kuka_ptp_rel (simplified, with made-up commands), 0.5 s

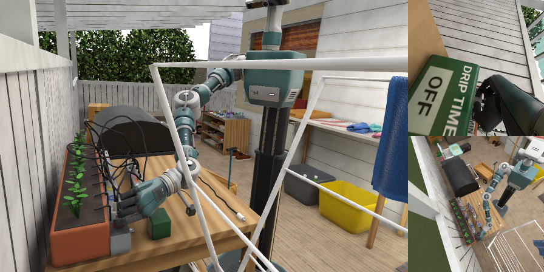R joints 63 2 -103 45 -17 -52 49, 767 -7 66, 68 -61 -41, 71 68 17, 0, tips 13 37 105, 18 59 108, 7 45 63, -10 43 56, -22 42 51. Torso joints 811. Base. Camera 1053 485 421, -75 -61 -25, -64 77 6

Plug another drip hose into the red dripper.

PTP_REL {A1 -2.02, A2 -0.67, A3 -0.02, A4 -2.62, A5 -6.85, A6 -1.05, A7 9.98}
SET_base({forward 0.0, left 0.0, turn_left 0.05})
